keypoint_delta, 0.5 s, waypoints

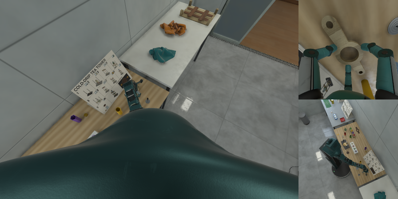R -136 853 459, 0 100 0, 7 0 -100, 72, tips 0 -41 152, 40 23 152, -40 23 152. Base. Camera 882, 0 90 43, 100 0 0

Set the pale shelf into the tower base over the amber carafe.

R500404504518500485482500515t500511497i483490496m516491496 B500500500
